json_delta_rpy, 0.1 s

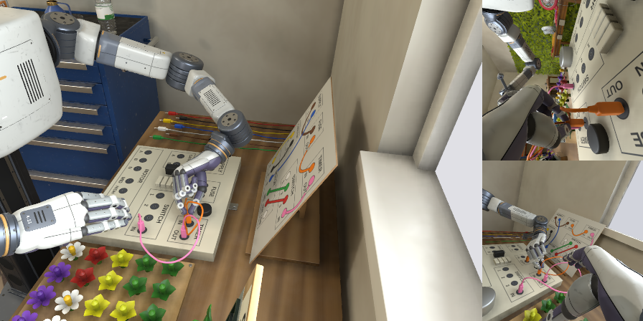R 462 -207 188, 4 56 -83, 67 60 44, 96, tips 15 -12 123, 21 106 124, 4 106 125, -13 107 122, -28 104 102. L 545 -15 73, 25 -69 -68, 86 48 -18, 0, tips 15 -40 123, 17 -56 124, 7 -44 66, -10 -40 59, -22 -41 53. Base. Camera 850 -546 661, -26 76 -60, 94 34 2

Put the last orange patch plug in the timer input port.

{"left": {"position": {"x": 0.7, "y": 0.9, "z": -1.9}}}
